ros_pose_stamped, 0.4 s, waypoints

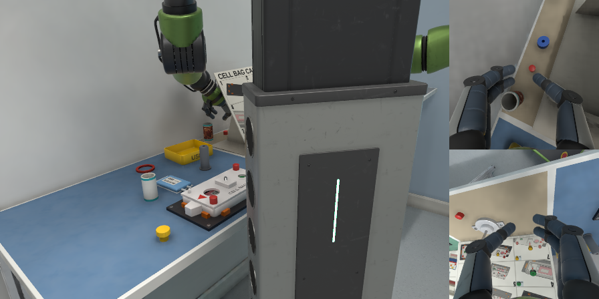R 292 -118 947, 31 15 -94, -55 84 -5, 28, tips 0 -23 145, 12 22 147, -12 23 146. L 620 108 938, 62 -18 -76, -52 -82 -23, 28, tips 0 23 145, 12 -23 146, -12 -22 147. Base. Camera -610 212 1248, 94 -9 -34, -11 -99 -5
right_pose: {position: {x: 0.2920, y: -0.1180, z: 0.9472}, orientation: {x: -0.285, y: 0.942, z: 0.027, w: 0.175}}
right_gripper: {position: 0.0284}
right_thumb: {thumb_x: 0.0000, thumb_y: -0.0230, thumb_z: 0.1453}
right_index: {index_x: 0.0115, index_y: 0.0224, index_z: 0.1470}
right_middle: {middle_x: -0.0115, middle_y: 0.0226, middle_z: 0.1464}
left_pose: {position: {x: 0.6200, y: 0.1076, z: 0.9382}, orientation: {x: -0.891, y: 0.297, z: -0.343, w: 0.014}}
left_gripper: {position: 0.0284}
left_thumb: {thumb_x: 0.0000, thumb_y: 0.0230, thumb_z: 0.1453}
left_index: {index_x: 0.0115, index_y: -0.0225, index_z: 0.1461}
left_middle: {middle_x: -0.0115, middle_y: -0.0225, middle_z: 0.1465}
base: {forward: 0.0000, left: 0.0000, turn_left: 0.000}

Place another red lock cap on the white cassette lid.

right_pose: {position: {x: 0.2917, y: -0.1181, z: 0.9472}, orientation: {x: -0.285, y: 0.942, z: 0.027, w: 0.175}}
right_gripper: {position: 0.0286}
right_thumb: {thumb_x: 0.0000, thumb_y: -0.0226, thumb_z: 0.1453}
right_index: {index_x: 0.0115, index_y: 0.0223, index_z: 0.1470}
right_middle: {middle_x: -0.0115, middle_y: 0.0225, middle_z: 0.1464}
left_pose: {position: {x: 0.6485, y: 0.0795, z: 0.8709}, orientation: {x: -0.895, y: 0.309, z: -0.322, w: 0.010}}
left_gripper: {position: 0.0287}
left_thumb: {thumb_x: 0.0000, thumb_y: 0.0231, thumb_z: 0.1453}
left_index: {index_x: 0.0115, index_y: -0.0228, index_z: 0.1460}
left_middle: {middle_x: -0.0115, middle_y: -0.0224, middle_z: 0.1466}
base: {forward: 0.0001, left: 0.0000, turn_left: -0.001}
